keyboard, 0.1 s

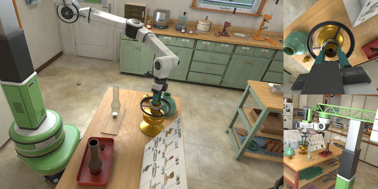R 143 614 861, 0 100 0, -46 0 -89, 43. Base. Camera 840, 5 56 83, 100 -9 0

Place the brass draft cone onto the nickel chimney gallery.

> f2 x8
